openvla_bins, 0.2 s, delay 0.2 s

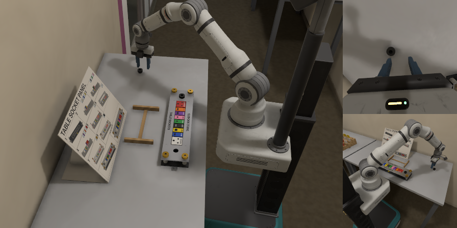R -151 -262 1871, -1 74 68, 95 21 -21, 46. Base. Camera 1145, 1 -73 -68

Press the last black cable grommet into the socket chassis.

125 128 133 128 128 128 108 128 128 128
